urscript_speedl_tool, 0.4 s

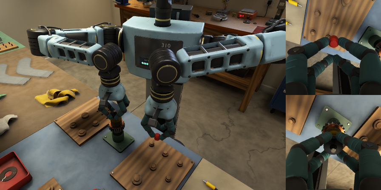R -101 455 480, 0 100 0, -99 0 15, 5, tips 20 -9 128, 19 12 130, -19 14 130, -19 -13 130. L 48 425 370, 0 100 0, -94 0 34, 12, tips 19 14 130, 19 -14 130, -19 -5 130, -19 5 130. Base. Camera 1467, 0 61 79, 100 0 0

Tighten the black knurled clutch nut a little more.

speedl(in_tool([0.001, 0.001, 0.002, 0.00, 0.00, 2.23]), a=5) # right
rq_move(255) # right
set_thumb([0.000, 0.000, 0.000]) # right
set_index([0.000, 0.003, 0.000]) # right
set_middle([0.000, 0.000, 0.000]) # right
set_ring([0.000, 0.000, 0.000]) # right
speedl(in_tool([-0.001, 0.001, 0.000, 0.00, 0.00, 0.00]), a=5) # left
rq_move(255) # left
set_thumb([0.000, 0.000, 0.000]) # left
set_index([0.000, 0.000, 0.000]) # left
set_middle([0.000, 0.000, 0.000]) # left
set_ring([0.000, 0.000, 0.000]) # left
set_base([0.000, 0.000, 0.000])
